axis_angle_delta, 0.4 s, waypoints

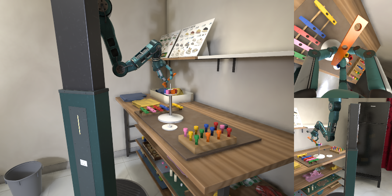R 362 -284 271, 23 -46 -86, -51 -80 30, 31, tips 0 -25 152, 19 11 152, -21 12 152. Base. Camera -741 -651 401, 88 42 -21, 43 -90 -3

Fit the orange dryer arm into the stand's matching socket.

position: -5.4 -3.0 1.8; rotation: 0.36 -0.13 -0.92 35.8; gripper: 3.0; thumb: 0.0 0.3 -0.1; index: 0.2 -0.1 0.0; middle: -0.1 -0.2 0.0
base: 0.0 0.0 0.0
